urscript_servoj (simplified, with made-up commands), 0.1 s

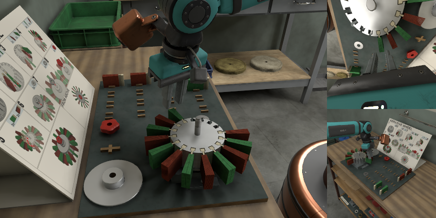R joints -14 9 95 -12 73 73, 744 132 109, 10 -17 -98, 83 56 -2, 22. Camera 755 647 441, 2 -82 -57, -100 -1 -1
servoj([-0.2522, 0.1572, 1.6588, -0.2024, 1.2758, 1.2827])
rq_move(203)

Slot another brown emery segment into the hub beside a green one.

servoj([-0.1538, 0.1818, 1.6224, -0.1485, 1.2806, 0.9207])
